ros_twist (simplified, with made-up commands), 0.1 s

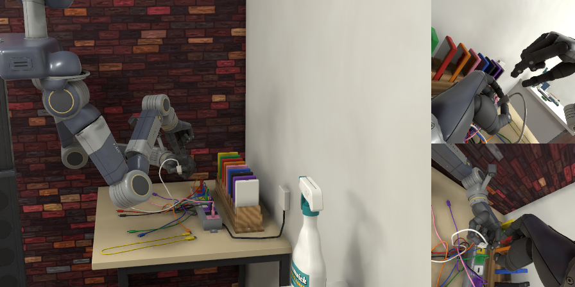R 463 10 211, 29 -3 -96, 51 85 13, 17, tips 15 25 124, 15 69 125, 7 44 74, -10 40 66, -21 39 59. L 455 15 146, -41 -90 -14, -89 42 -17, 4, tips 18 -33 106, 18 -59 108, 6 -45 63, -10 -43 56, -22 -42 51. Base. Camera -72 -1752 739, 34 91 -26, 94 -35 -1

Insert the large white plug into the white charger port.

right_twist: {linear: {x: 0.021, y: 0.003, z: -0.115}, angular: {x: 0.09, y: 0.01, z: 0.00}}
right_gripper: {position: 0.013}
right_thumb: {thumb_x: 0.009, thumb_y: 0.047, thumb_z: 0.000}
right_index: {index_x: 0.001, index_y: -0.046, index_z: 0.000}
right_middle: {middle_x: 0.000, middle_y: 0.000, middle_z: 0.000}
right_ring: {ring_x: 0.000, ring_y: 0.000, ring_z: 0.000}
right_little: {little_x: 0.000, little_y: 0.000, little_z: 0.000}
left_twist: {linear: {x: 0.000, y: 0.000, z: 0.000}, angular: {x: 0.00, y: 0.00, z: 0.00}}
left_gripper: {position: 0.000}
left_thumb: {thumb_x: 0.000, thumb_y: 0.000, thumb_z: 0.000}
left_index: {index_x: 0.000, index_y: 0.000, index_z: 0.000}
left_middle: {middle_x: 0.000, middle_y: 0.000, middle_z: 0.000}
left_ring: {ring_x: 0.000, ring_y: 0.000, ring_z: 0.000}
left_little: {little_x: 0.000, little_y: 0.000, little_z: 0.000}
cmd_vel: {linear: {x: 0.000, y: 0.000}, angular: {z: 0.00}}
